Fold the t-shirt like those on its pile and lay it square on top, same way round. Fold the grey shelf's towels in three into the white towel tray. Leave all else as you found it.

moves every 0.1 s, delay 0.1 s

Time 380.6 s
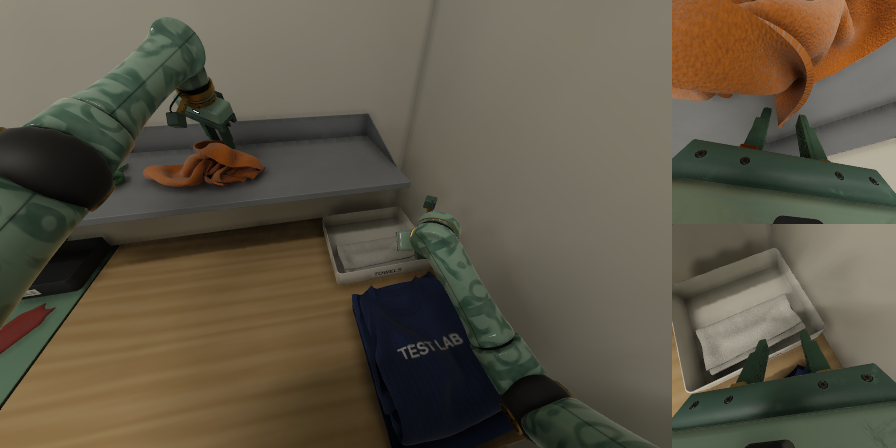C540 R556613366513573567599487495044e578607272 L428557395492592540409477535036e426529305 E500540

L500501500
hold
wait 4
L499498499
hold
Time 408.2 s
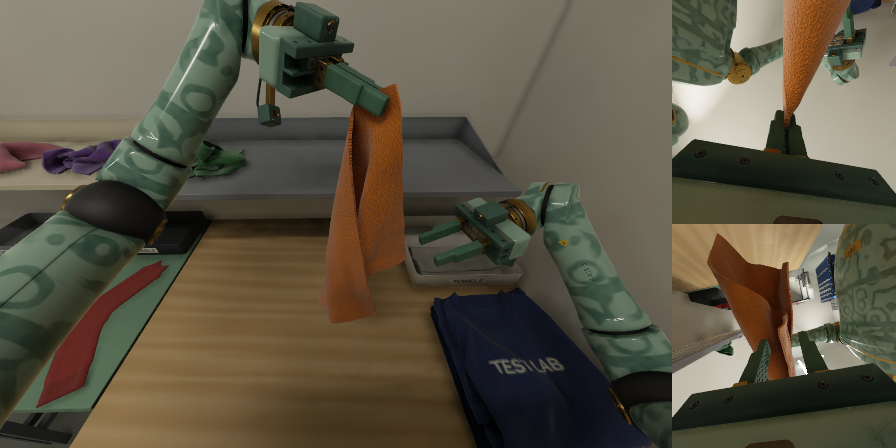C540 R541570318406527479522500402040e609592269 L516515318580534451552500585003e433545307 E500540

R488503497
R486503497e490509501
R485503496
R484504497
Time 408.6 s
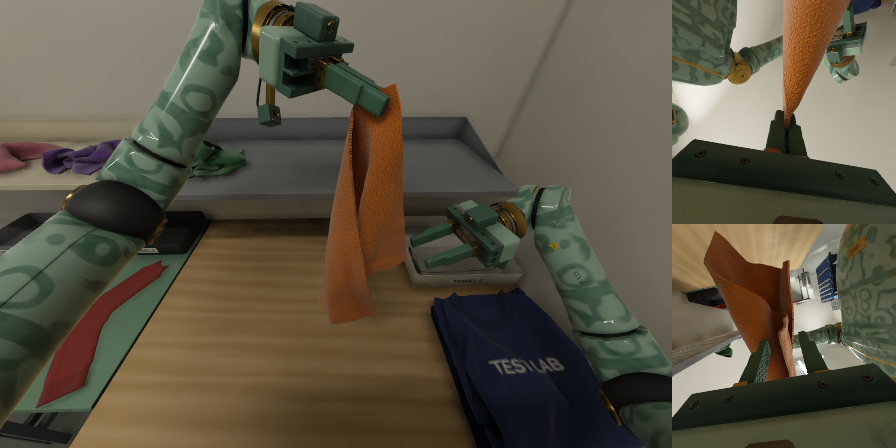C540 R536571317406527479522500402040e606594269 L516515318580534451552500585003e433544307 E500540

R484503497
R485503496
R489503497
R492502498
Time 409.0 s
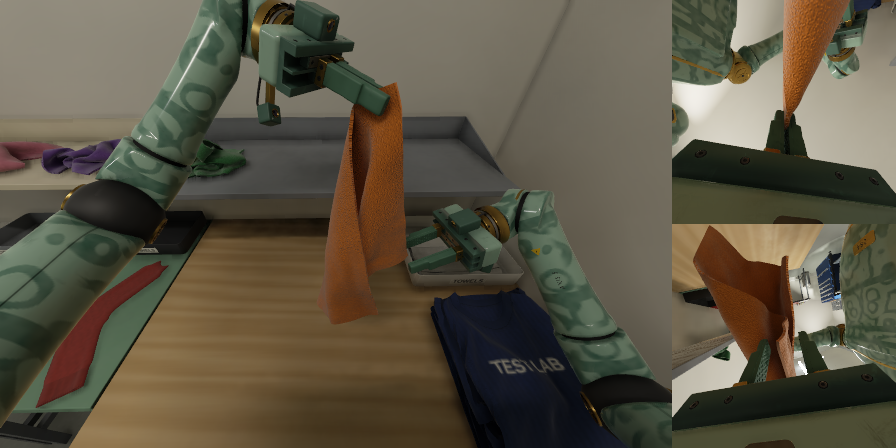C540 R530573315406527479522500402040e602597270 L516515318580534451552500585003e433544307 E500540

hold
hold
hold
R500499499500500500460
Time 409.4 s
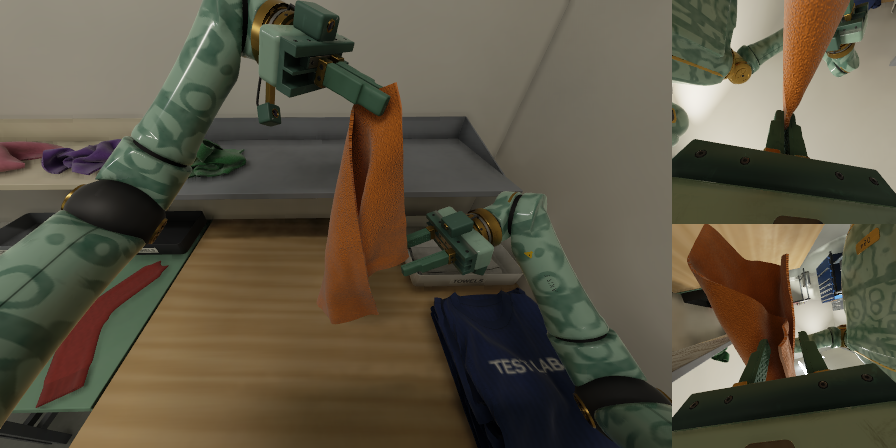C540 R528573315406527479522500402040e601598270 L516515318580534451552500585003e433544307 E500540

hold
hold
hold
hold
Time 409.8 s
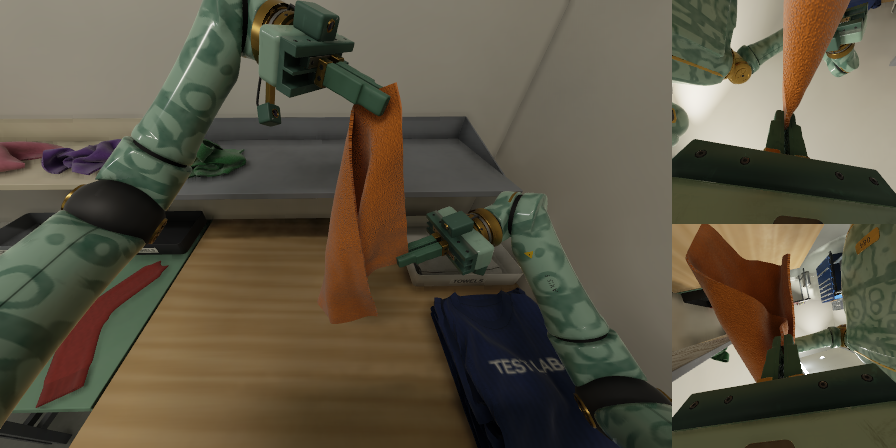C540 R528573315406527479522500402003e601598270 L516515318580534451552500585003e433544307 E500540

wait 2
R502496501502502496500 L492500499500498500500
R503492503503504493500 L483500500500496500500
R504487504504506489500 L474500500500493500500
R505485505504507487500 L470501501500492500500
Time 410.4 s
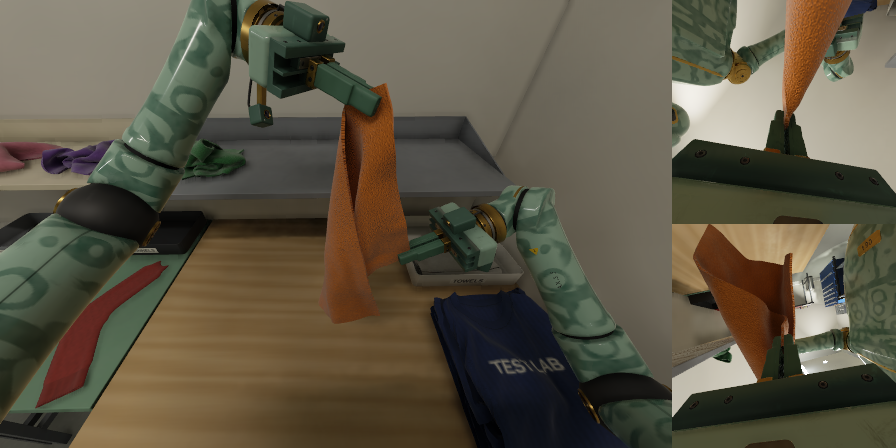C540 R528572316407533482519501402003e602596271 L512515318582534454549500587003e429546307 E500540

R505483506504507487500e511477515 L470502502500492500500
R505483507504507487500e509476516 L472502502500492500500
R504483507505507486500 L474502503500491500500
R502483507506507486500 L475503504500491501500
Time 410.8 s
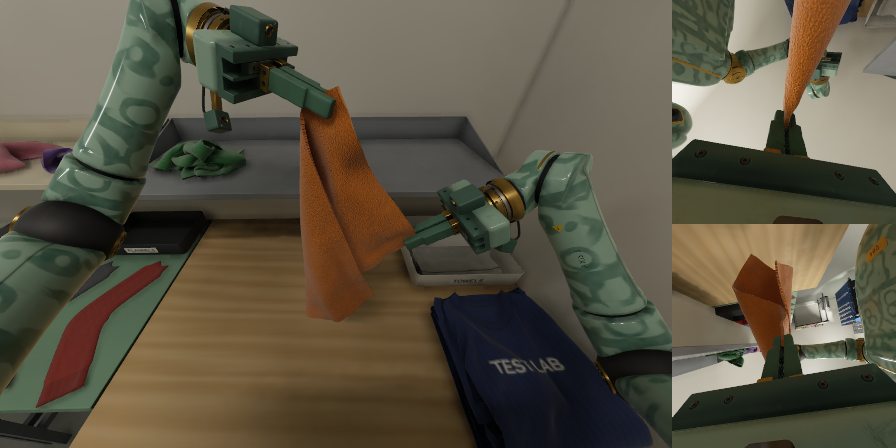C540 R530565318414551494510504401003e607586277 L500516319587534465538500593003e417549303 E500540

R501482508507507487500 L477504504500492501500
R501482509507506487500 L479504504500492501500
R500482509507506487500 L480506506500491501500
R499482509507507487500 L480507507500491502500
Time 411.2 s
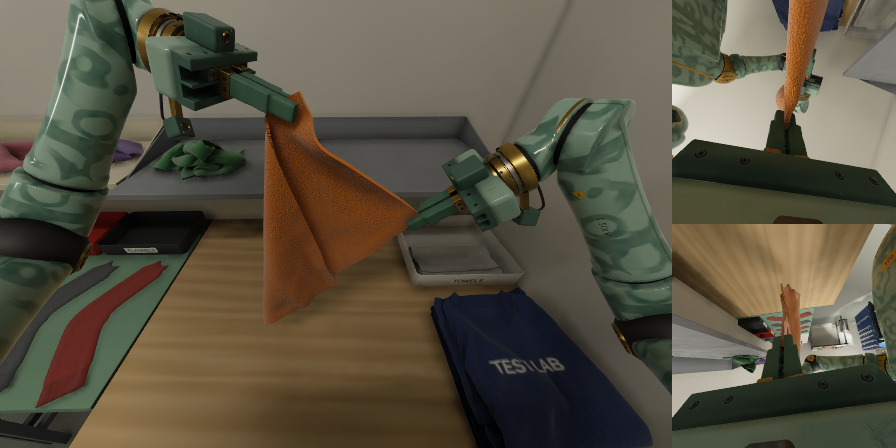C540 R531558322426567507501512401003e610572285 L490518321591535476526500597003e407552299 E500540

R498482508507507487500 L481507506501492502500
R498482508507506487500 L483508506501492501500
R498481509507506487500 L484508507501491501500
R498481510507505486500 L484508508501490501500
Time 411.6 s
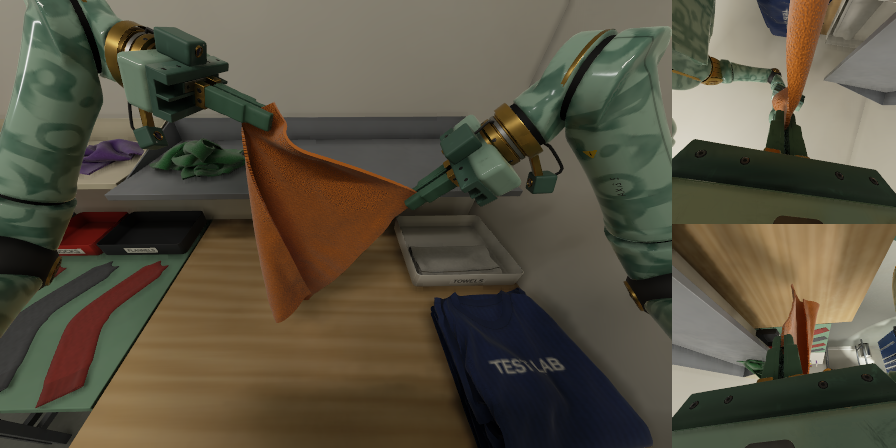C540 R530550326442579521495522403003e609558292 L482521324592537488513500599003e399554294 E500540

R498481509507505486500e486463513 L484508508502489501500
R497481508507504486500e485465511 L485509508503488501500
R496480509507504486500e485464509 L486509508504488502500
R495480509507504486500e482463508 L487510508503488502500
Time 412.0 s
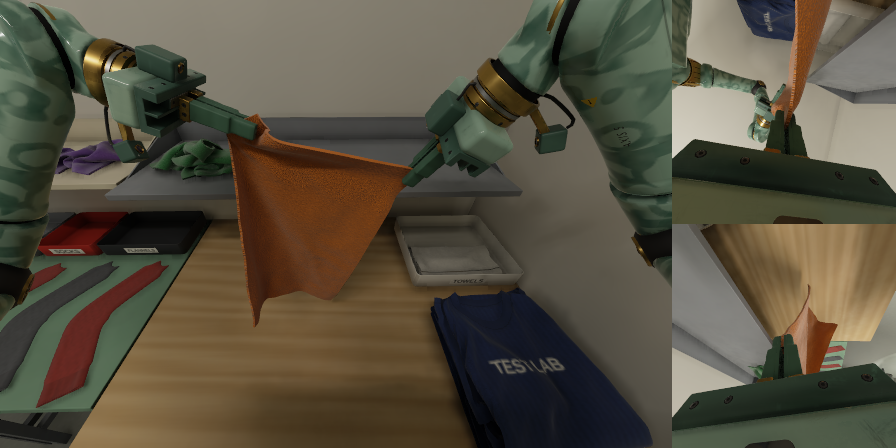C540 R529543330461586533494533406003e604542297 L475525328592538504497497600003e393557288 E500540

R494480509507504486500 L487511509503488501500
R494481508507503486500 L488510509504488501500
R495484506506503489500 L491508507503490501500
R497488504504502493500 L494506504502493501500
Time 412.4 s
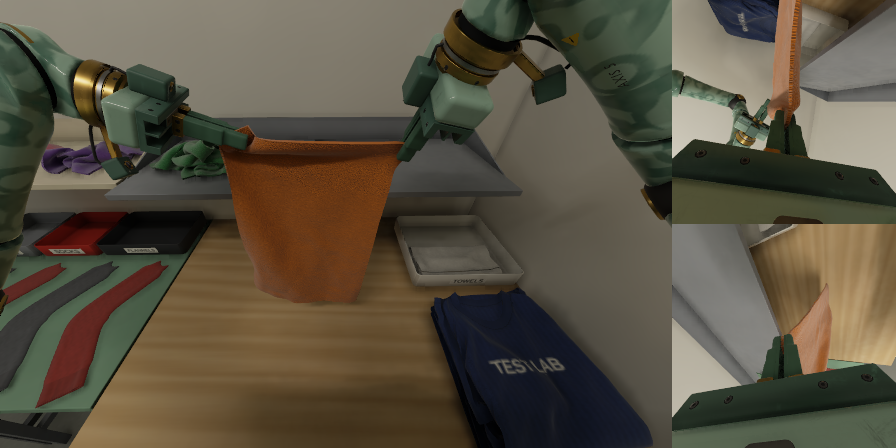C540 R527534334482589543497543410003e596526299 L470530331589539522480492598003e388561282 E500540

R500494503502501496500 L497503502
R501498501
R501500500501500500500
hold
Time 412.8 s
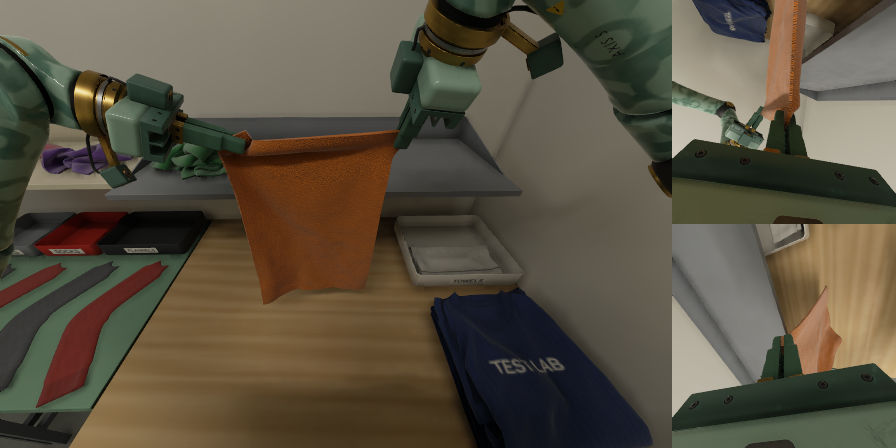C540 R526531335489588546499546411003e592521300 L468532333588539528474490596003e386562280 E500540

hold
hold
hold
hold
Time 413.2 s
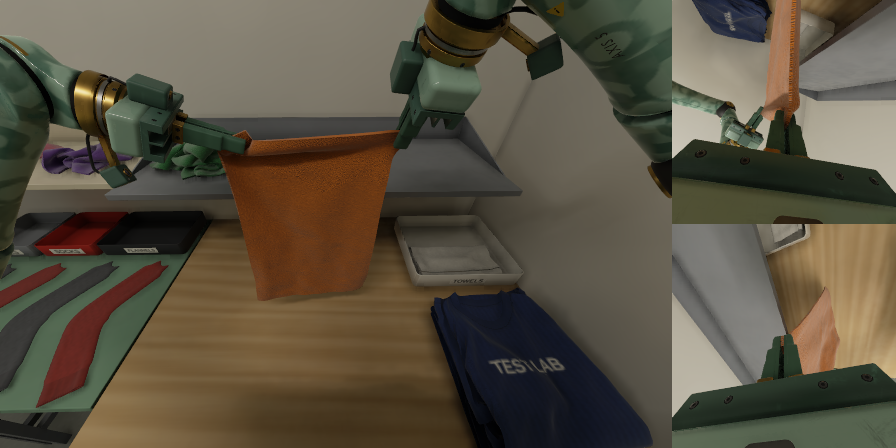C540 R526531336489588547499547412003e593521300 L468532333588539528474490596003e386562280 E500540

hold
hold
hold
hold
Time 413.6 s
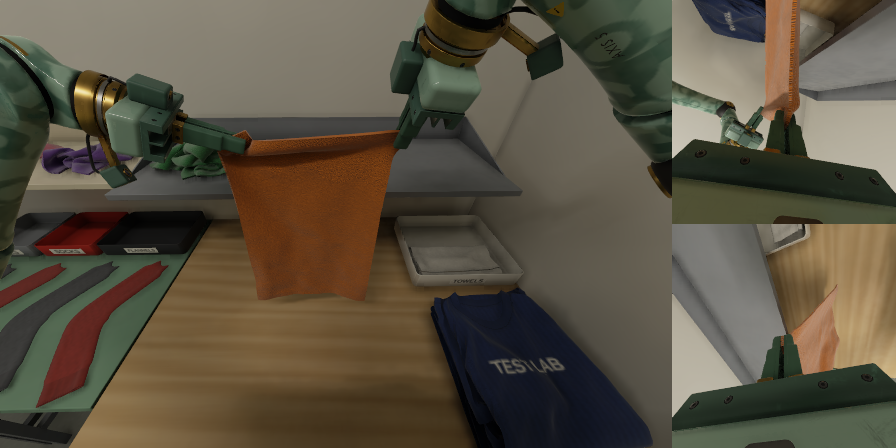C540 R526531336489588547499547412003e593521300 L468532333588539528474490596003e386562280 E500540

hold
hold
hold
hold
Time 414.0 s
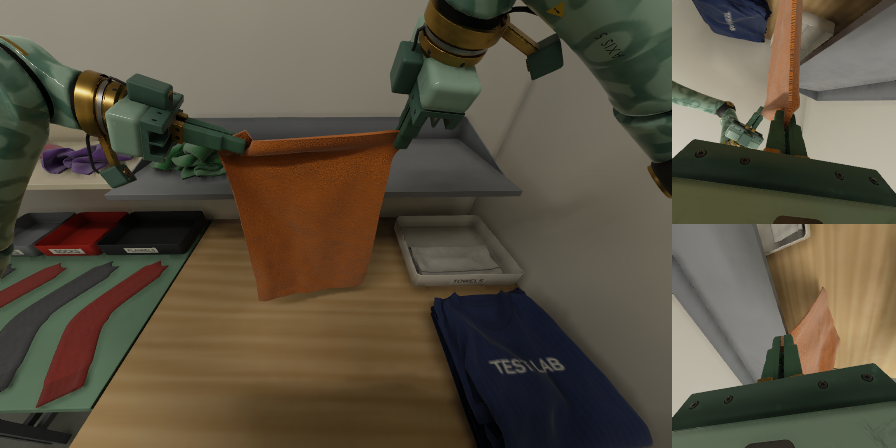C540 R526531336489588547499547412003e593521300 L468532333588539528474490596003e386562280 E500540

hold
hold
hold
hold
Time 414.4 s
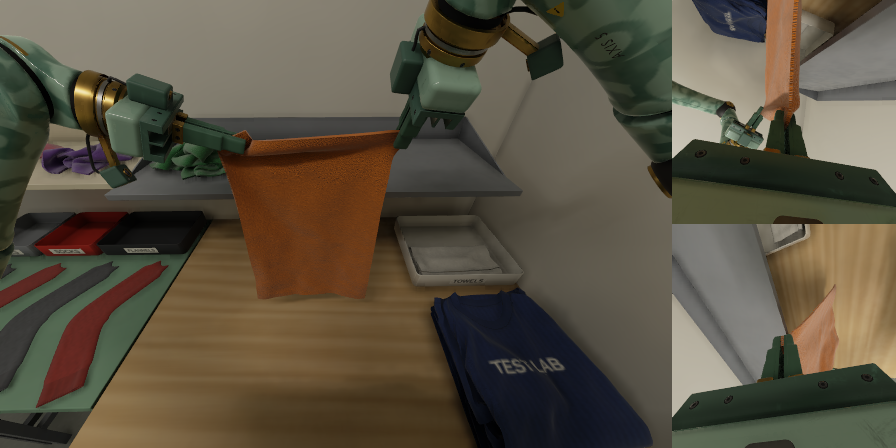C540 R526531336489588547499547412003e593521300 L468532333588539528474490596003e386562280 E500540

hold
hold
hold
hold
